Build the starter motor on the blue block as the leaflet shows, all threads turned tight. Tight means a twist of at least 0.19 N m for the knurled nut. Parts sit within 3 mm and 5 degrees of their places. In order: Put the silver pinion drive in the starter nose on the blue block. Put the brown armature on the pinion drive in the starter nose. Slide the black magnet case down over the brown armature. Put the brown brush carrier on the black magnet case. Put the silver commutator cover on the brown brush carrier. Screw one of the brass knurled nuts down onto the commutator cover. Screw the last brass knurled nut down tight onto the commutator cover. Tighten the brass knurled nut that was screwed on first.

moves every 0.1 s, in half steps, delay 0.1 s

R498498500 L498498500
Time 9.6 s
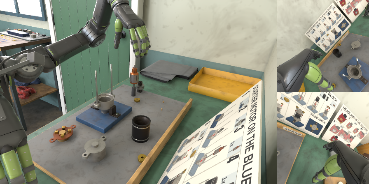C529 R448577309499600500568500427096t515488623i521606624m504606625r487607622l472604602e368543284 L491543406500600500432500574096t515512623i521394624m504394625r487393622l472396602e449546472

B497503500
B488509502
B476518503
B465526505
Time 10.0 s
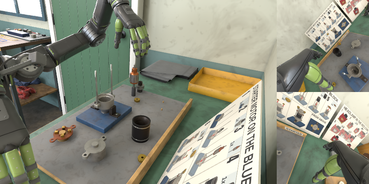C529 R448577312499600501568501427096t515488623i521606624m504606625r487607622l472604602e369543287 L491543409500600500432499573096t515512623i521394624m504394625r487393622l472396602e449547474

B457531506
B453534506
B454534506
B458532505
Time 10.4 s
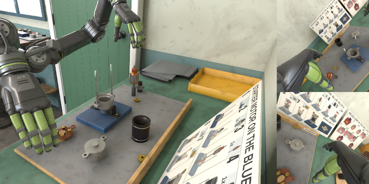C529 R446576340499600500570500428096t515488623i521606624m504606625r487607622l472604602e368542309 L487543437500600499431501572096t515512623i521394624m504394625r487393622l472396602e445547498

B465526505
B474519504
B485511502
hold
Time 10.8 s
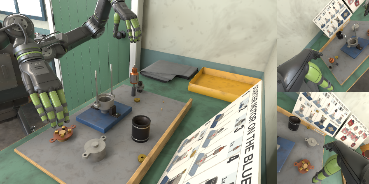C529 R445576359499600499570500429096t515488623i521606624m504606625r487607622l472604602e366543329 L485543457500600499430501571096t515512623i521394624m504394625r487393622l472396602e441546519

hold
hold
hold
hold
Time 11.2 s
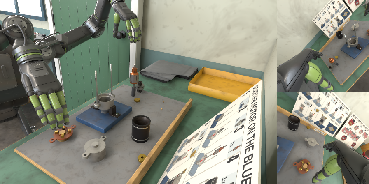C529 R445577357499600500570501429096t515488623i521606624m504606625r487607622l472604602e366543330 L485543455500600500430500571096t515512623i521394624m504394625r487393622l472396602e441546520

hold
L496496499
hold
hold
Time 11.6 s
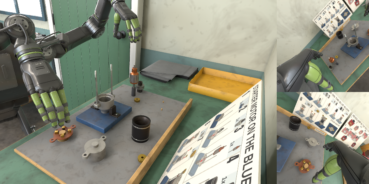C529 R445577358499600500570500429096t515488623i521606624m504606625r487607622l472604602e367543330 L485543456500600500430500571096t515512623i521394624m504394625r487393622l472396602e441547520

hold
hold
Li501500500r500507501l500501500
Li502500500m501500500r500533498l502518507
Lm502500500r502561474l505549500
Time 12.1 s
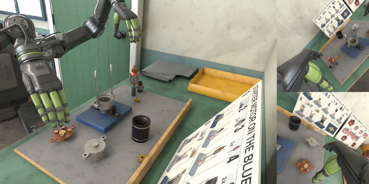C529 R445577358499600500570501429096t515488623i521606624m504606625r487607622l472604602e366543330 L485543456500600500430500571096t515512623i522395624m504394625r487398622l472397603e441546520

Li502500500r502554453l507562474
Lr504529453l505542454
Lr502506473
Lr500501491l501500481
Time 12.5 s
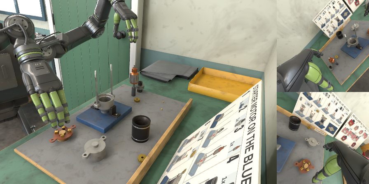C529 R445577358499600500570501429096t515488623i521606624m504606625r487607622l472604602e366543330 L485543456500600500430500571096t515512623i524395624m506394625r490460574l478462571e441546520

Lr500500495l501499493
Lt500487501i497503500m498512500r500500496l501501497
Lt499480502i497506501m498518501
Lt499465502i498507501m499517500
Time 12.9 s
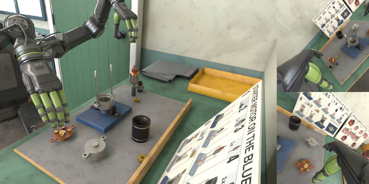C529 R445577358499600500570501429096t515488623i521606624m504606625r487607622l472604602e366543330 L485543456500600500430500571091t515505624i522397625m505401625r490460567l479461560e441546520

Lt500461498i500509501
Lt502466497i500509501
Lt503472494i500508500
Li500507500m500501500
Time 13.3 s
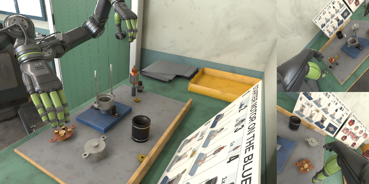C529 R445577358499600500570501429096t515488623i521606624m504606625r487607622l472604602e366543330 L485543456500600500430500571036t515462623i521408626m504414625r490460566l479462560e441546520

Li500505500
Li500503500
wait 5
L496496499
hold
L496496499
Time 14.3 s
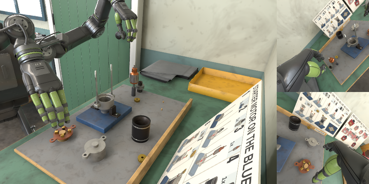C529 R445577358499600500570501429096t515488623i521606624m504606625r487607622l472604602e366543330 L485543456500600500430500571020t517449620i521414626m504414625r490460566l479462560e441546520

hold
hold
R499494498500494500500 L502510499499496498500
R497488497500488500500 L509524498497494495500
R497484495500482500500 L513538499496492493500
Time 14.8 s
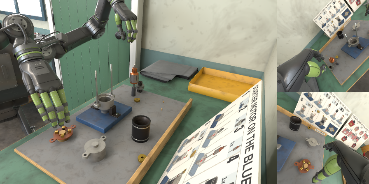C529 R445576358499600500573501431096t515488623i521606624m504606625r487607622l472604602e366543330 L485545456501600499428502570020t517449620i521414626m504414625r490460566l479462560e441548520

R499482496500480500500 L514542495496490491500
R499482494500478500500e497500495 L514544491497488489500e577624430
R498478491500472498500e485500486 L523560491495484486500e555626427
R495472488500466498500 L528582496493480486500e521630445
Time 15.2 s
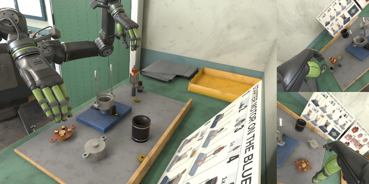C529 R446572357499600499583501444096t515488623i521606624m504606625r487607622l472604602e364543328 L490555455509600495423510564020t517449620i521414626m504414625r490460566l479462560e454569511

R496468493500464500500 L529588499491478486500e487618476
R496468493502464500500 L529588501491478486500e466600498
R498470493500462500500 L527584500494480484500e452588511
R496470491500462500500 L523574497493482486500e449572514
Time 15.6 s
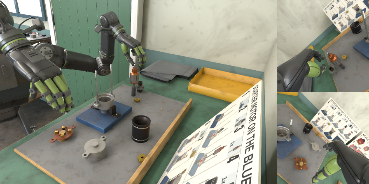C529 R445566355499600500595501468096t515488623i521606624m504606625r487607622l472604602e360543325 L497574454520598491416522550020t517449620i521414626m504414625r490460566l479462560e453595504

R496468491500462500500 L515556499496488491500e458552511
R496470491500464500500 L504538499499494496500
R498470491500464498500 L500518500
R498470491500462498500 L498504500
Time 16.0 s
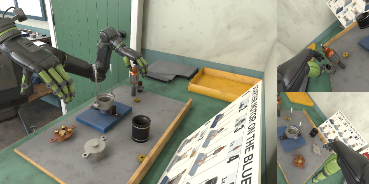C529 R445560353499600500600501496096t515488623i521606624m504606625r487607622l472604602e359544323 L501586454526596490414528542020t517449620i521414626m504414625r490460566l479462560e444607506

R496470491500462500500
R496470493500464500500
R498470493500464500500
R498472493500468500500
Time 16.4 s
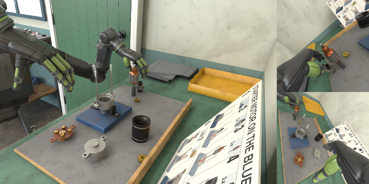C529 R445554352499600500597501525096t515488623i521606624m504606625r487607622l472604602e360544324 L501586454526596490414528542020t517449620i521414626m504414625r490460566l479462560e444608506

R495480495500474500500
R495486497500482500500
R497490497500490500500
hold
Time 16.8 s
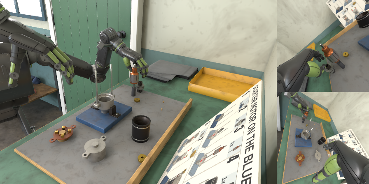C529 R445550350499600500591501541096t515488623i521606624m504606625r487607622l472604602e363543327 L501586454526596490414528542020t517449620i521414626m504414625r490460566l479462560e444608506

hold
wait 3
R494496499
hold
hold
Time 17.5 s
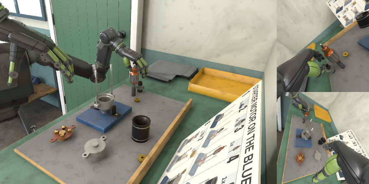C529 R445549350499600500591501542096t515488623i521606624m504606625r487607622l472604602e363543327 L501586454526596490414528542020t517449620i521414626m504414625r490460566l479462560e444608506

hold
L498508500
L500520502
L500526502
L498526500502500500500
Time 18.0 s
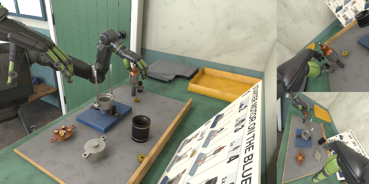C529 R445549350499600500591501542096t515488623i521606624m504606625r487607622l472604602e363543327 L501589454526596490414528542020t517449620i521414626m504414625r490460566l479462560e443610506

L496524499
L498518500
L500510500
L502502499
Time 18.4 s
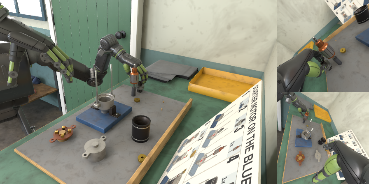C529 R445549350499600500591501542096t515488623i521606624m504606625r487607622l472604602e363543327 L501594454526596491414528543020t517449620i521414626m504414625r490460566l479462560e439614505

hold
Lt501499500
Lt502498499
Lt502497499
